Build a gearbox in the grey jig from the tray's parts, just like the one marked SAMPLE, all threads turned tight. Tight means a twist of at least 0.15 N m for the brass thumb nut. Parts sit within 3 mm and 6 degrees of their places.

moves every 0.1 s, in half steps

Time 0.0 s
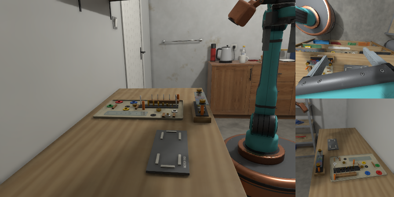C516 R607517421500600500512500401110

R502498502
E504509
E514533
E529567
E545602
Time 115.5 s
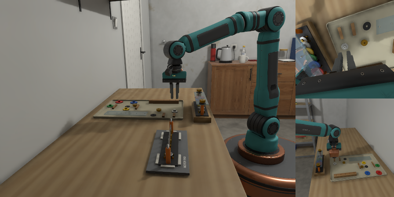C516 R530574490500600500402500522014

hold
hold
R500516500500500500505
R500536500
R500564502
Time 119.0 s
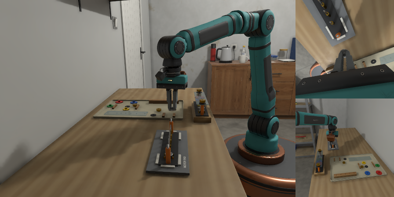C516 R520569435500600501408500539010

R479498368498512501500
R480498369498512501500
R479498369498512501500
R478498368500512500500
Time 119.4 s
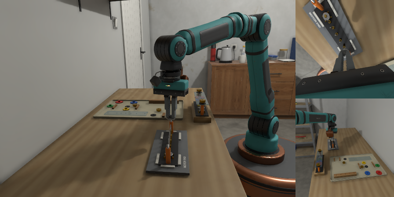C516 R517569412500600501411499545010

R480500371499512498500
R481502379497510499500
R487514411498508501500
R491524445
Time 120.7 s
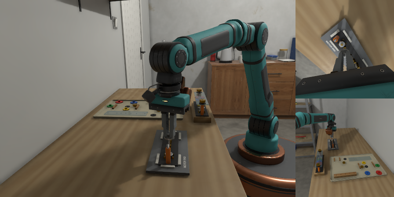C516 R513575388500600500414499551010

R501510502
R501510502
R501510502
R502510503
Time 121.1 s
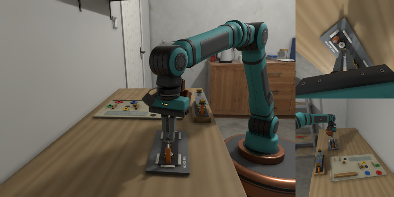C516 R513577388500600500414499551010

R504510502
R503510501
R503510501
R501510502
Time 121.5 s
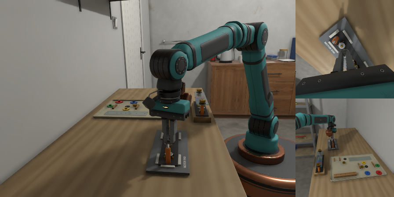C516 R513579388500600500414499551010

R501510502
R501508502
R501510502
R501510502
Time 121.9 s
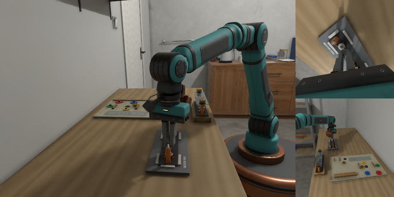C516 R513581388500600500414499551010

R502510503
R502510503
R502510503
R501510502
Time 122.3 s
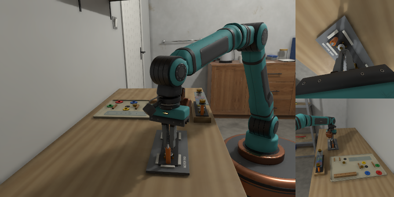C516 R513584388500600500414499551010

hold
R501502502
hold
hold
R503496501500500500510
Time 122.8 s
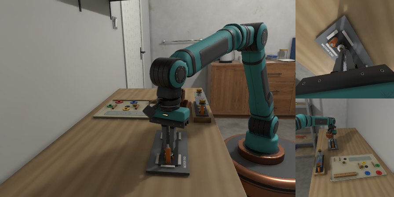C516 R513585388500600500414499551010

R503494501500500500508
hold
R501490502
R501476502
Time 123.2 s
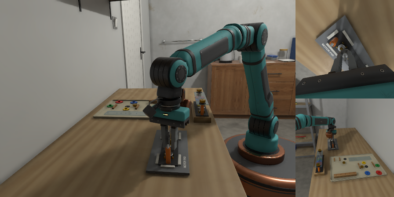C516 R513584388500600501414499551018

R500456507
R494436525
R484428547
R471442580
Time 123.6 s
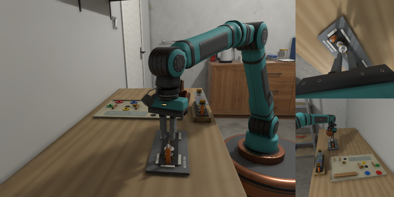C516 R512576391500600501414499551018

R459466606
R454488626
R450496630
R453496631500500500500
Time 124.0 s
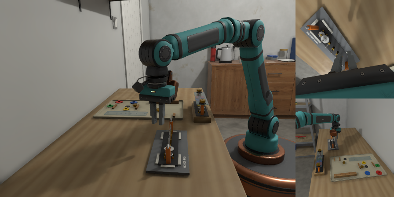C516 R504572410500600500414500551018

R451496632
R451498632
R451496632
R452498631
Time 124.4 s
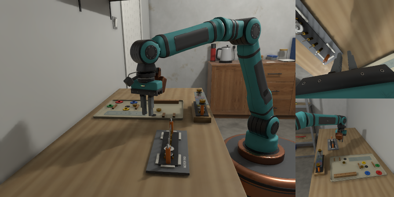C516 R495572433500600500414500551018

R451498629
R451496629
R451496632
R451496632
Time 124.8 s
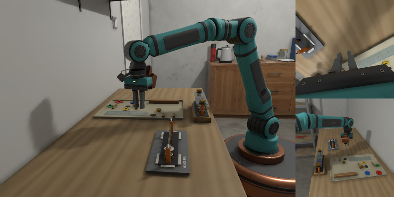C516 R487572454500600500414500551018

R451498632
R451498632
R451498632
R452496631
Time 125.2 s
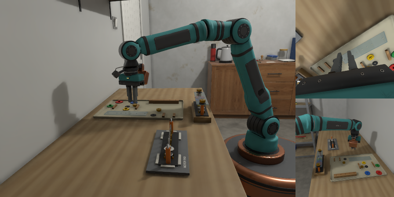C516 R478572477500600500414500551018

R451496629
R452496626
R453500621
R464508596
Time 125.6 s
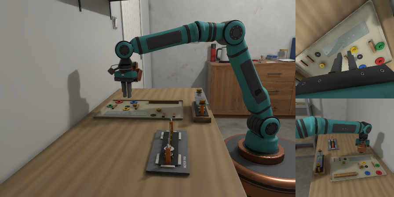C516 R469572498500600500414500551018

R476516565
R490512534
R497506514
hold
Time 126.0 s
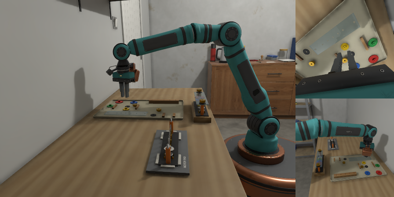C516 R466574507500600500414500551018

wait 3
R502498499
hold
hold
R502516499
R503536501
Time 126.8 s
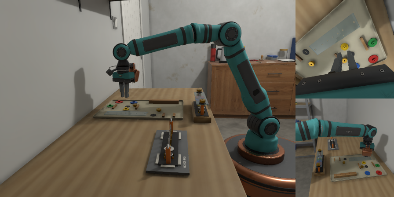C516 R466575507500600500414500551018

R503562501
R503576501
R503570501
R503554501
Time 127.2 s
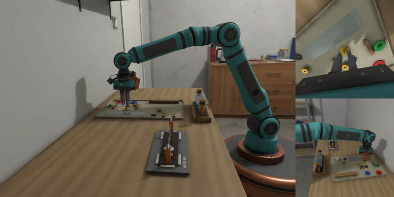C516 R466587507500600500414500551018

R502528499
hold
hold
hold
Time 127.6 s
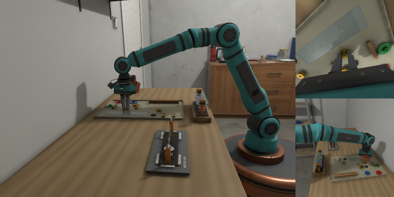C516 R466591507500600500414500551018

R501496502500500500482
hold
R501494502
R503490501
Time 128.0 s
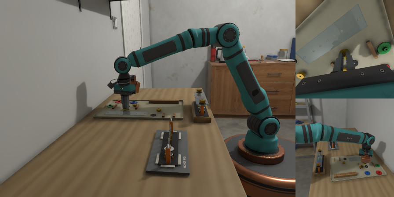C516 R466591507500600500414500551010

R502474499
R502452499
R502416499
R507392491
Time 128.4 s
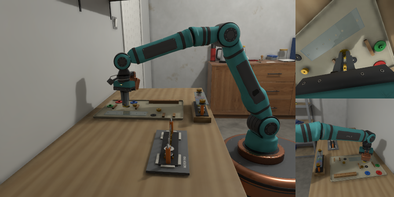C516 R466584507500600500414500551010

R519398461
R535426423
R548462390
R555482374
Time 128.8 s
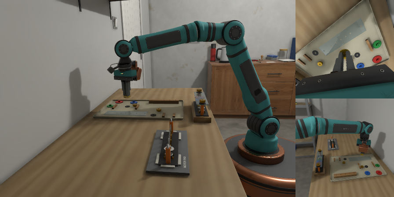C516 R470570497500600501414500551010

R556494368
R556498368
R556498368
R556498368
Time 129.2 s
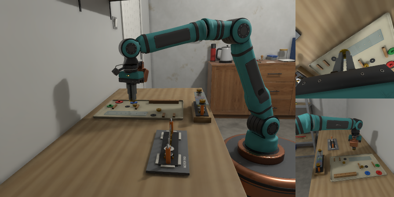C516 R480570474500600501414499551010

R556498368
R556498371497502499500
R556498371
R555498371
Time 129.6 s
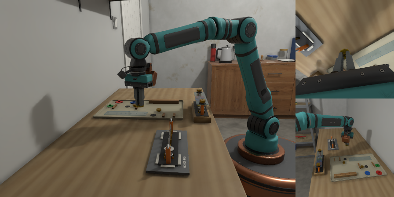C516 R489570452500600500415500552010

R556498370
R556498369
R557496371
R557496371
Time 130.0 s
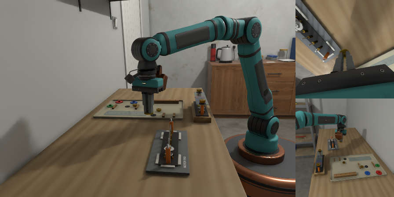C516 R497570432500600500415500552010

R557496371500502500500
R556498369
R555498372
R552500380
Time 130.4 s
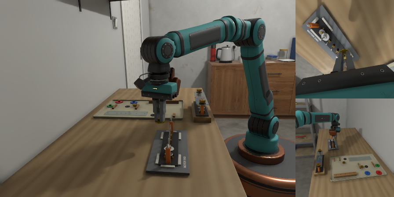C516 R508570406500600501415499553010

R541512411
R526524444
R511522476
hold
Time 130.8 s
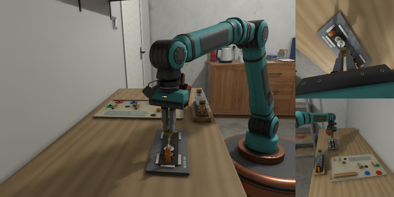C516 R513573394500600501415500553010

hold
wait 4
R500496504
hold
hold
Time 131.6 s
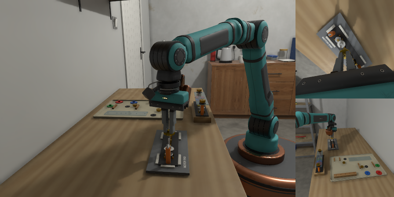C516 R513574394500600500415500553010

hold
hold
R503500501
R503504501
R501508502
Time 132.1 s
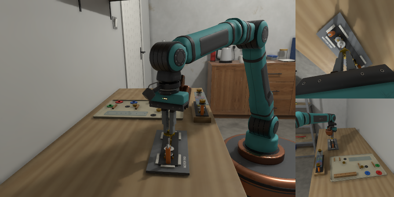C516 R513574394500600500415500553010

R502510503
R502512503
R502512503
R501512502
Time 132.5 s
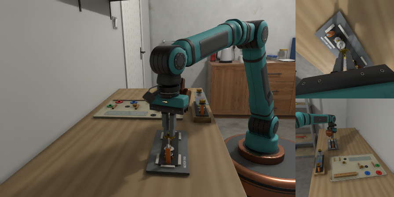C516 R513577394500600500415500553010

R501510502
R501510502
R501510502
R501512502
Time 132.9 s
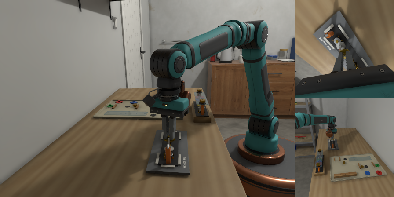C516 R513579394500600500415500553010

R501512502
R501512502
R504510502
R504510502
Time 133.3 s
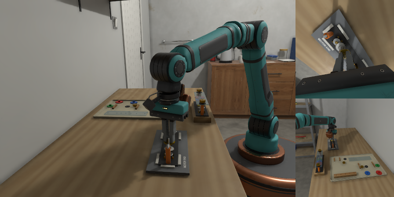C516 R513582394500600500415500553010

R502510503
R501508502
hold
hold
